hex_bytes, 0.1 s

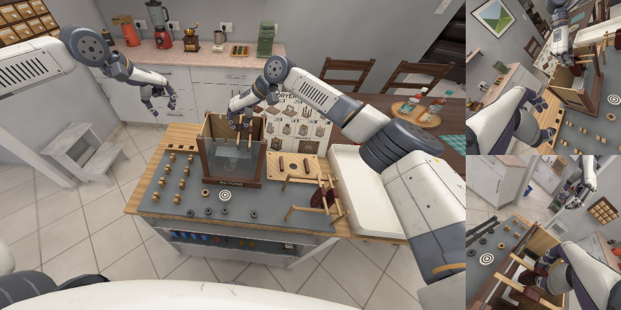R 23 407 479, 0 100 0, -99 0 12, 11, tips 14 33 124, 23 59 125, 7 60 125, -11 43 56, -22 42 51. L -220 324 468, 0 100 0, -72 0 -69, 39, tips 15 -20 124, 23 -73 126, 6 -73 125, -10 -40 66, -22 -39 59. Base. Head 6 50. Camera 691, 0 76 65, 100 0 0

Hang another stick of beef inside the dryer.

7FF800823800800800FFF800800800800800800800800800800800800800800800800800800800800800992800800800800800800800800800800800800800800800800800800800800
